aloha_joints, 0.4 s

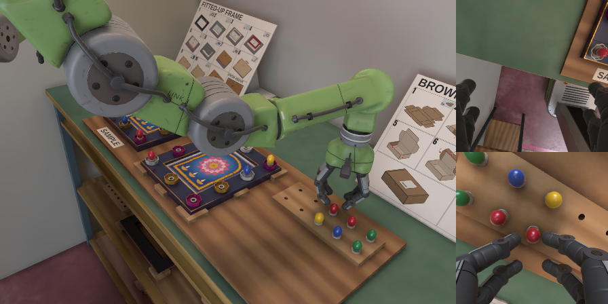R joints 18 30 14 52 141 117 7, 587 -361 58, 0 0 -100, -43 90 0, 23, tips 18 -20 146, 18 20 146, -18 20 146, -18 -20 147. L joints 46 -30 79 63 60 -148 114, 336 458 168, 0 0 -100, 17 -99 0, 126, tips 18 74 147, 18 -74 147, -18 -74 147, -18 74 147. Torso joints 798. Base. Camera -29 -627 584, 59 59 -56, 73 -68 5
[0.799, -0.518, 1.381, 1.103, 1.049, -2.578, 1.988, 1.00, 0.018, 0.074, 0.147, 0.018, -0.074, 0.147, -0.018, -0.074, 0.147, -0.018, 0.074, 0.147, 0.313, 0.517, 0.238, 0.902, 2.459, 2.039, 0.129, 0.18, 0.018, -0.020, 0.146, 0.018, 0.020, 0.146, -0.018, 0.020, 0.146, -0.018, -0.020, 0.147, 0.798, 0.000, 0.000, 0.000]

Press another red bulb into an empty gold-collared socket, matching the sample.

[0.799, -0.518, 1.381, 1.103, 1.049, -2.577, 1.988, 1.00, 0.018, 0.074, 0.147, 0.018, -0.074, 0.147, -0.018, -0.074, 0.147, -0.018, 0.074, 0.147, 0.313, 0.525, 0.213, 0.889, 2.485, 1.991, 0.152, 0.19, 0.018, -0.019, 0.147, 0.018, 0.020, 0.146, -0.018, 0.020, 0.147, -0.018, -0.020, 0.147, 0.798, 0.000, 0.000, 0.000]
